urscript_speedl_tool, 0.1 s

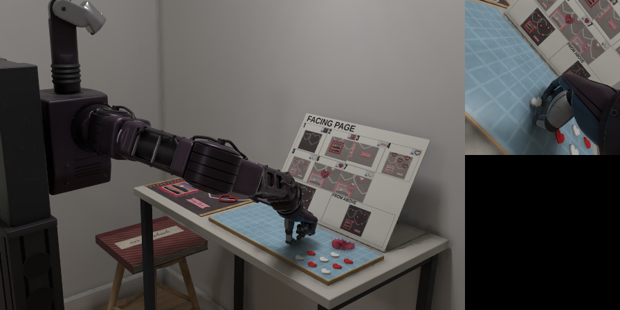R 168 549 1143, 2 100 1, 67 -2 74, 7, tips 15 25 91, 15 51 92, 5 38 54, -9 35 48, -18 35 44. Base. Camera 564, 0 27 96, 100 -1 0

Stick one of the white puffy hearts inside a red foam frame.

speedl(in_tool([0.034, 0.011, -0.003, 0.00, 0.00, 0.00]), a=5)
rq_move(255)
set_thumb([0.000, 0.000, 0.000])
set_index([0.000, 0.000, 0.000])
set_middle([0.000, 0.000, 0.000])
set_ring([0.000, 0.000, 0.000])
set_little([0.000, 0.000, 0.000])
set_base([0.000, 0.000, 0.00])
